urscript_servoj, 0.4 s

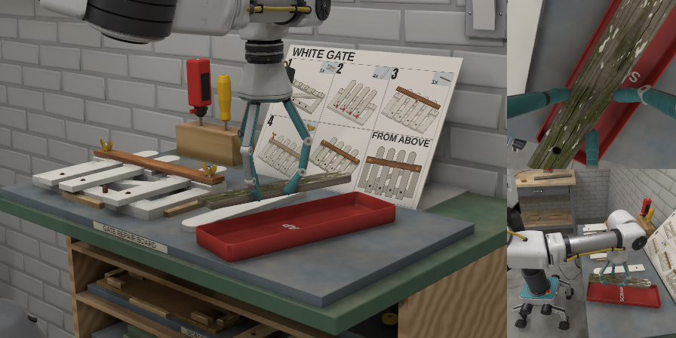R joints 64 54 -70 78 -105 86 -63, 566 -330 101, -1 0 -100, -8 -100 0, 54, tips 0 -34 201, 28 18 199, -28 17 200. Torso joints 494. Base. Camera -217 -1366 478, 57 78 -26, 80 -60 -3
servoj([1.1138, 0.9359, -1.2215, 1.3677, -1.8265, 1.4945, -1.1001])
rq_move(176)
set_thumb([0.000, -0.034, 0.201])
set_index([0.028, 0.018, 0.199])
set_middle([-0.028, 0.017, 0.200])
set_torso([0.494])
set_base([0.000, 0.000, 0.0000])

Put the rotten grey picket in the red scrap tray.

servoj([1.0918, 0.9271, -1.2214, 1.2565, -1.8315, 1.4409, -1.1928])
rq_move(198)
set_thumb([0.000, -0.012, 0.196])
set_index([0.021, 0.002, 0.196])
set_middle([-0.022, 0.001, 0.196])
set_base([0.000, 0.000, 0.0002])
